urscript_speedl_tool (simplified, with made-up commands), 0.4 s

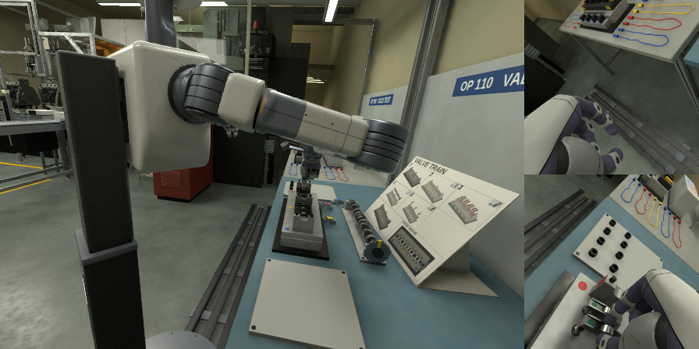R 188 299 900, 0 100 0, 17 0 99, 1, tips 15 36 124, 16 59 125, 7 45 63, -10 43 56, -22 41 51. L -164 167 1293, 0 100 0, -52 0 -85, 0, tips 16 -48 121, 21 -80 125, 6 -43 74, -10 -40 66, -22 -39 59. Base. Camera 1270, 2 28 96, 100 -7 0

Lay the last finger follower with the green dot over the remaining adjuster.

right: speedl(in_tool([0.001, 0.001, 0.008, 0.00, 0.00, 0.04]), a=5)
right: rq_move(255)
right: set_thumb([0.000, 0.000, 0.000])
right: set_index([0.000, 0.000, 0.000])
right: set_middle([0.000, 0.000, 0.000])
right: set_ring([0.000, 0.000, 0.000])
right: set_little([0.000, 0.000, 0.000])
left: speedl(in_tool([0.000, 0.000, 0.000, 0.00, 0.00, 0.00]), a=5)
left: rq_move(255)
left: set_thumb([0.000, 0.000, 0.000])
left: set_index([0.000, 0.000, 0.000])
left: set_middle([0.000, 0.000, 0.000])
left: set_ring([0.000, 0.000, 0.000])
left: set_little([0.000, 0.000, 0.000])
set_base([0.000, 0.000, 0.000])
